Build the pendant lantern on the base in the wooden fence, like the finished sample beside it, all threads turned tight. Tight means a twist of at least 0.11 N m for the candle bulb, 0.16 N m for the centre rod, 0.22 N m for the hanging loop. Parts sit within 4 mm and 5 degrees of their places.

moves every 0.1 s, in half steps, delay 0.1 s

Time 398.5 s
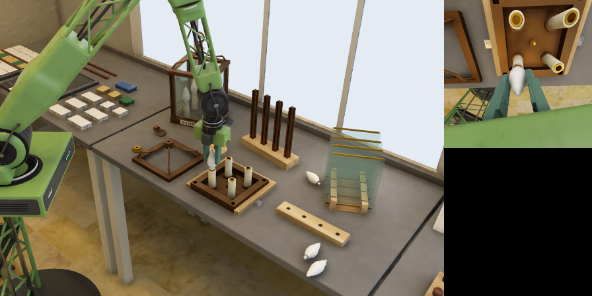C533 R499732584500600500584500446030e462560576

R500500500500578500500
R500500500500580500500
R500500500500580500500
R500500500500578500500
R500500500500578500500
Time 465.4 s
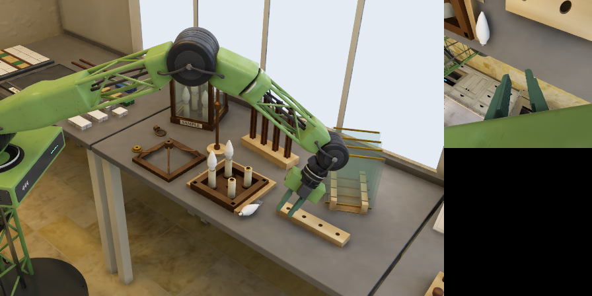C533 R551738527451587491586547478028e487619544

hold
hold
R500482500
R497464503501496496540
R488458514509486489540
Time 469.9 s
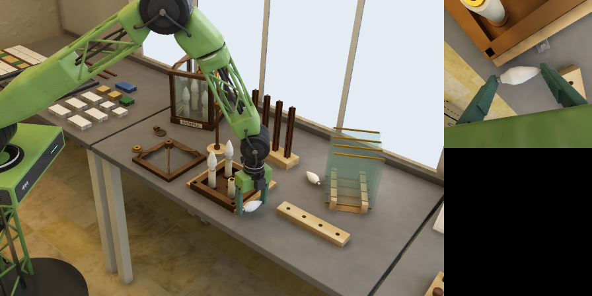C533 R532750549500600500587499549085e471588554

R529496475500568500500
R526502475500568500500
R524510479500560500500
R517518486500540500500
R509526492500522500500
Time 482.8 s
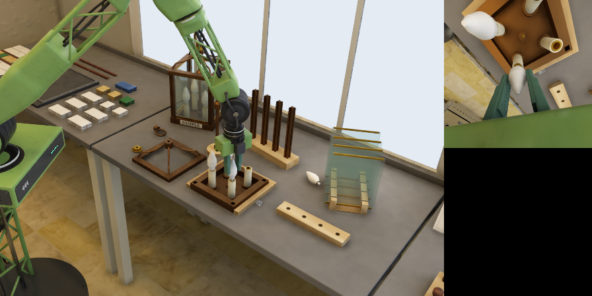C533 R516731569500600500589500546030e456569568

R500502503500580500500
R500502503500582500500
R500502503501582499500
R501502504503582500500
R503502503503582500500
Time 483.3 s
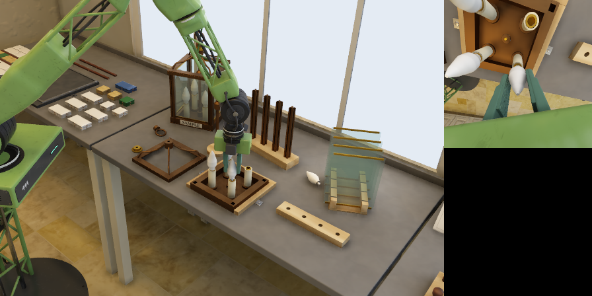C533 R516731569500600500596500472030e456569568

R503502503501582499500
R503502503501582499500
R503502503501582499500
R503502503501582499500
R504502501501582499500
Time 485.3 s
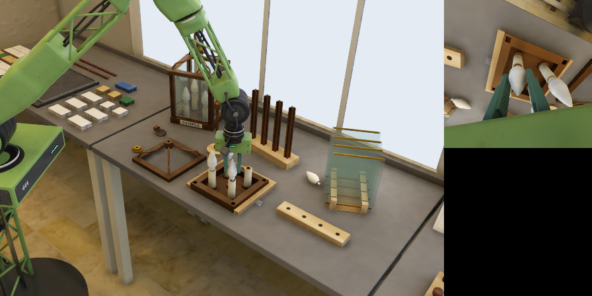C533 R516732570500600501402500518030e456570568

R500500497499580499500
R499500496500582500500
R499500496500582500500
R497500497499582501500
R499500499499570501511
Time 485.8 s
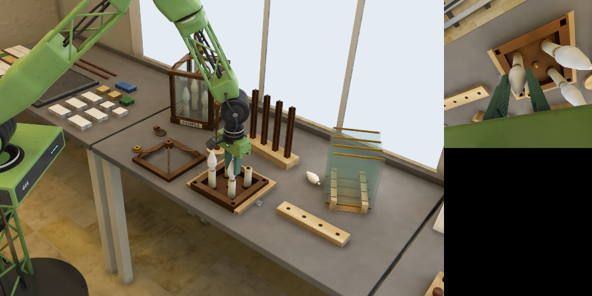C533 R516732570501600501441500581030e456569568

R499500499499538501500
hold
hold
hold
hold
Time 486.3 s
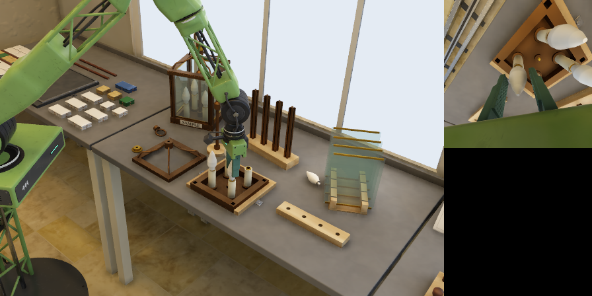C533 R516732570500600500470500595041e456570568

R500500500500468500500
R500500500500436500500
R500500500500424500500
R500500500500422500500
R500500500500422500500
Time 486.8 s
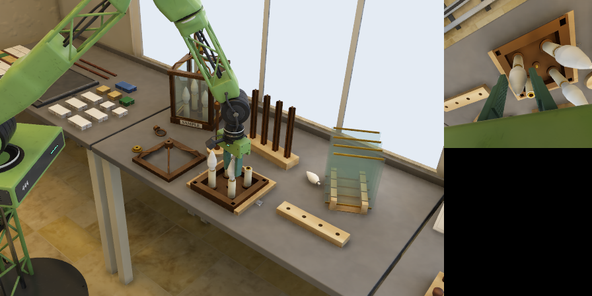C533 R516732570500600500432500573041e456570568

R500500500500424500500
R500500500500424500500
R500500500500422500500
R500500500500422500500
R500500500500424500500
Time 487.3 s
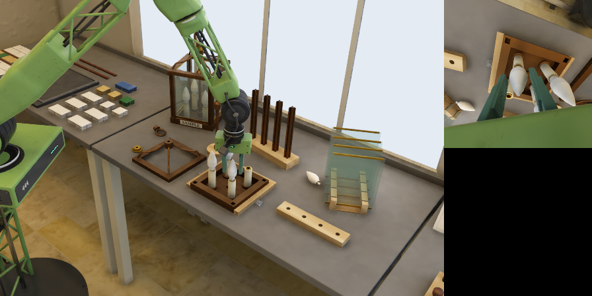C533 R516732570500600500400500509041e456570568

R500500500500424500500
R500500500500422500500
R500500500500422500500
R500500500500424500500
R500500500500424500500
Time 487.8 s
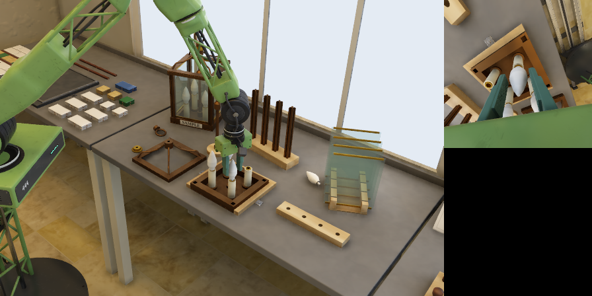C533 R516732570500600500419500441041e456570568

R500500500500422500500
R500500500500422500500
R500500500500424500500
R500500500500424500500
R500500500500422500500
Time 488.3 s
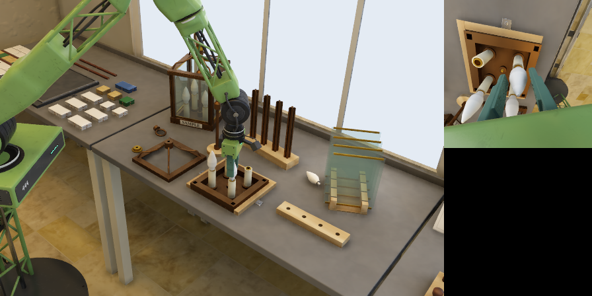C533 R516732570500600500477500403041e456570568

R500500500500422500500
R500500500499422499500
R500500500499424499500
R500500500500424500500
R500500500500422500500
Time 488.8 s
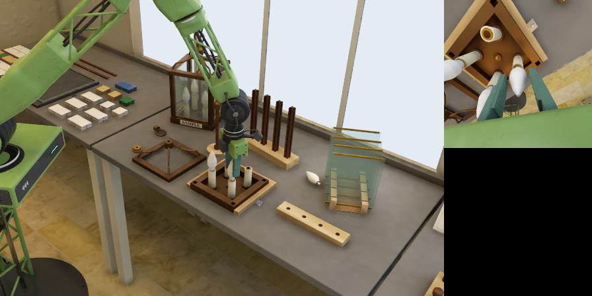C533 R516732570500600500547500412041e456570568

R500500500500422500500
R499500501500424500500
R499502499500424500500
R499500499500422500500
R500500500500422500500
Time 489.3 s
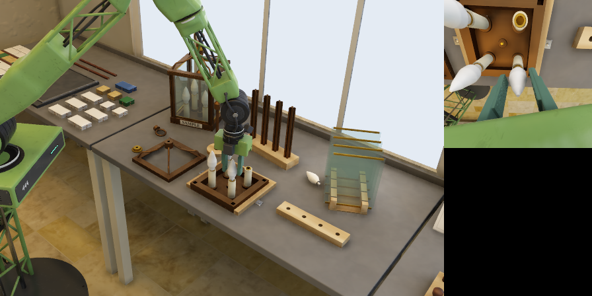C533 R516732570500600500594500465041e456570568

R500500500500424500500
R500500500500424500500
R500500500499422499500
R500500500499428499485
R500500500500454500500
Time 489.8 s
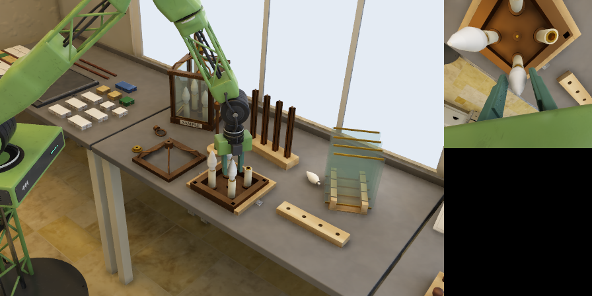C533 R516732570500600500593500535041e456570568

hold
hold
R500500500500506500500
R500500500500532500495
R500500500500562500500
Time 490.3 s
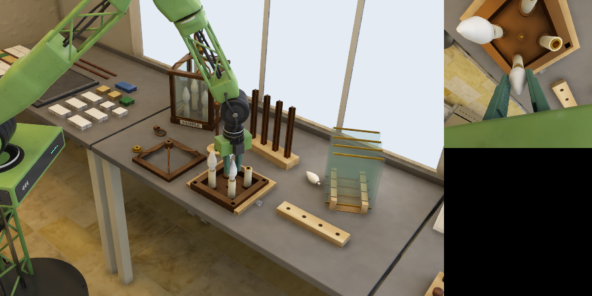C533 R516732570500600500590500544030e456570568

R500500500500576500500
R500500500500578500500
R500500500501576501500
R500500500501576501500
R500500500500578500500
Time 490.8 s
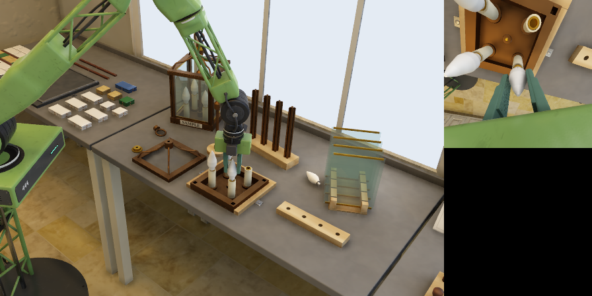C533 R516732570500600500597500476030e456570568

R500500500500578500500
R500500500501578501500
R500500500501576501500
R500500500500576500500
R500500500501578501500
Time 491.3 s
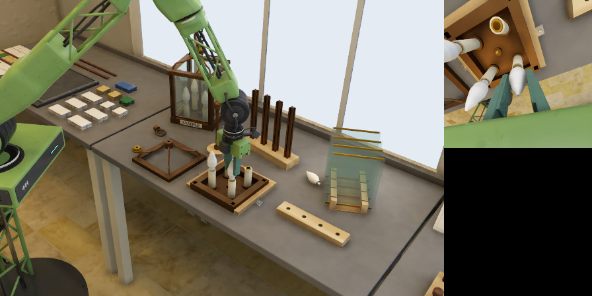C533 R516732570500600500558500418030e456570568

R500500500501578501500
R500500500500578500500
R500500500501576499500
R500500500501576499500
R500500500501578501500
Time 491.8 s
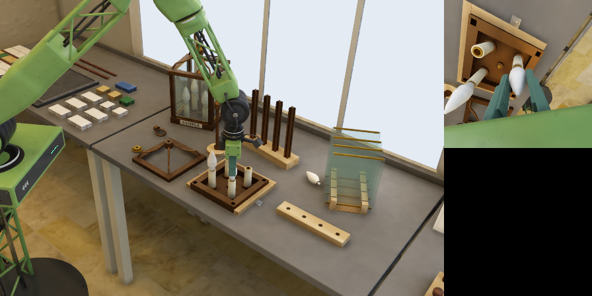C533 R516732570500600500489500401030e456570568

R500500500501578501500
R500500500501578499500
R500500500501576499500
R500500500500576500500
R500500500500578500500
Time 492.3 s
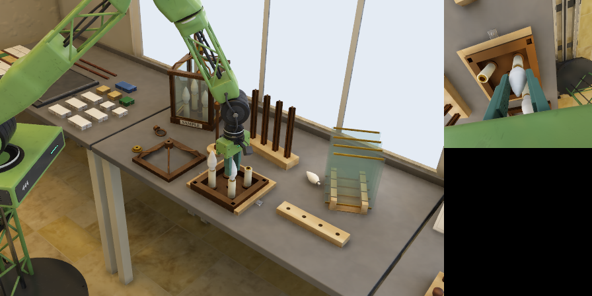C533 R516732570500600500426500432030e456570568

R500500500501578499500
R500500500501576499500
R500500500500576500500
R500500500501578499500
R500500500501578499500
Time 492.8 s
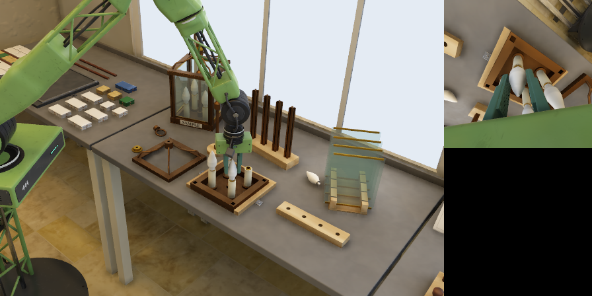C533 R516732570500600500400500498030e456570568

R500500500500578500500
R500500500500576500500
R500500500500576500500
R500500500500578500500
R500500500500578500500
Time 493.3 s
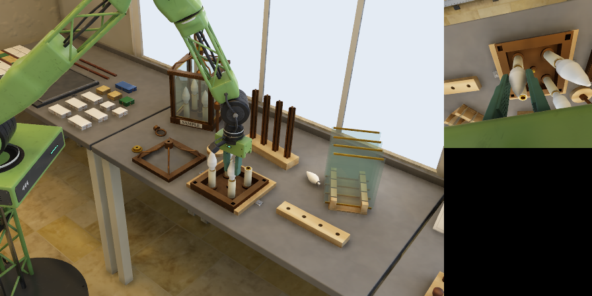C533 R516732570500600500423500564030e456570568

R500500500500578500500
R500500500500572500511
R500500500500544500500
R500500500500516500500
hold
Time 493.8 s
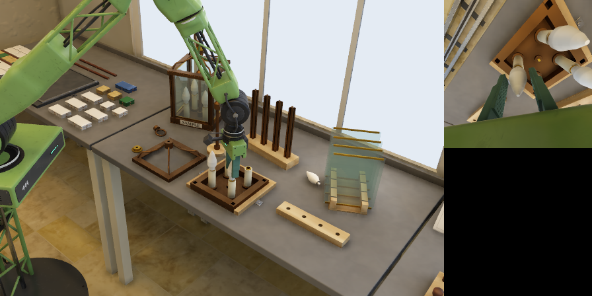C533 R516732570500600500469500595041e456570568

hold
hold
R500500500500468500500
R500500500500436500500
R500500500500422500500
R500500500500422500500
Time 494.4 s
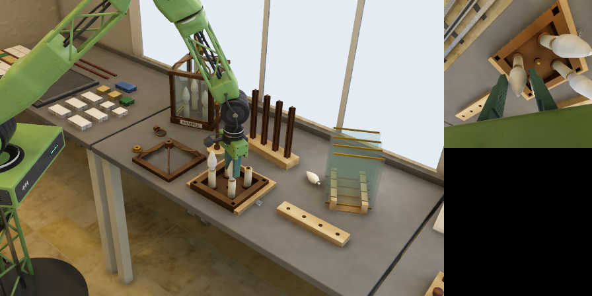C533 R516732570500600500449500586041e456570568

R500500500500424500500
R500500500500424500500
R500500500500422500500
R500500500500422500500
R500500500500422500500
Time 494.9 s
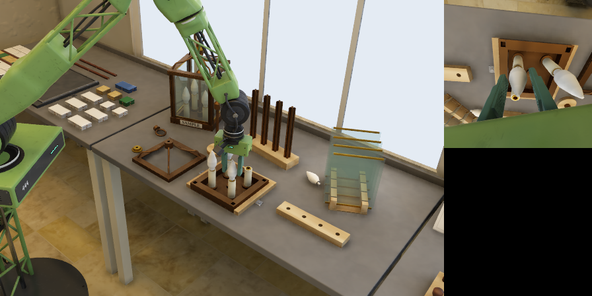C533 R516732570500600500405500531041e456570568

R500500500500424500500
R500500500500424500500
R500500500500422500500
R500500500500422500500
R500500500500424500500
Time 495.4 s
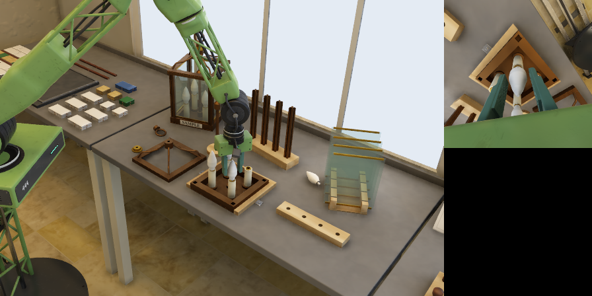C533 R516732570500600500408500460041e457570568

R500500500500424500500
R500500500500422500500
R501500501500422500500
R501500501500424500500
R500500500499424499500
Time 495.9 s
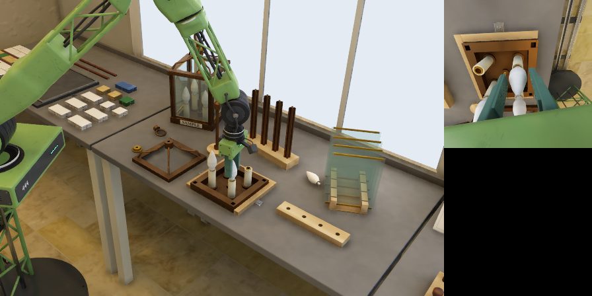C533 R516732570500600500457500410041e457570568

R500500500500422497500
R500498500500422500500
R499500499500424500500
R500500500500424500500
R500500500500422500500
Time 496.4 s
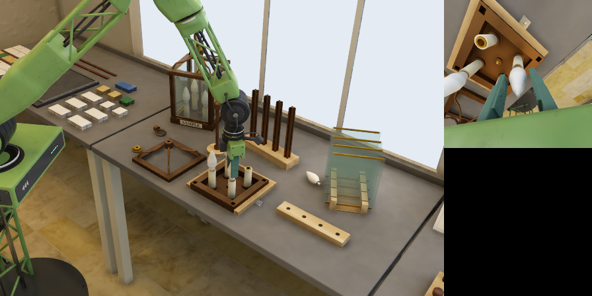C533 R516732570500600500527500404041e456570568

R500500500500422500500
R500500500500422500500
R500500500500424500500
R500500500499424499500
R500500500499422499500
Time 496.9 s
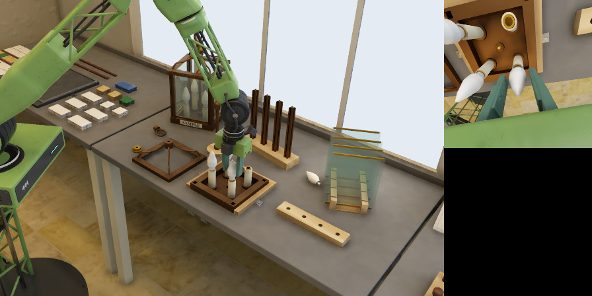C533 R516732570500600501584500446041e456570568

R500500500500422500500
R500500500500424500500
R500500500500424500500
R500500500500422500500
R500500500500428500485
